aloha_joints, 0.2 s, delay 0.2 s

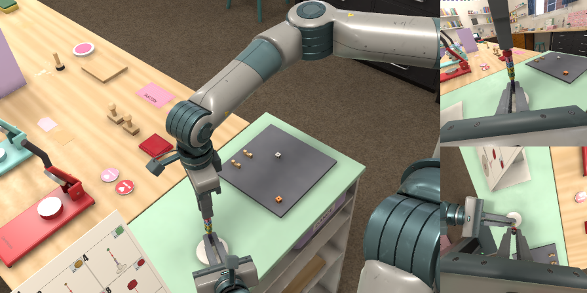R joints 87 -14 -94 77 -92 86 27, 503 236 980, 0 0 -100, 90 -43 0, 13. L joints -21 40 -10 126 -144 23 -5, 498 240 867, 81 -48 -34, -51 -86 -1, 9. Torso joints 773. Base. Camera -4 624 1833, 52 -46 -72, -73 -68 -8
[-0.362, 0.693, -0.170, 2.201, -2.520, 0.409, -0.081, 0.07, 1.524, -0.247, -1.647, 1.352, -1.605, 1.496, 0.477, 0.10, 0.773, 0.000, 0.000, 0.000]

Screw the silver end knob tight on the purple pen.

[-0.361, 0.692, -0.170, 2.201, -2.523, 0.416, -0.081, 0.00, 1.517, -0.246, -1.639, 1.351, -1.613, 1.506, 1.525, 0.07, 0.772, 0.000, 0.000, 0.000]
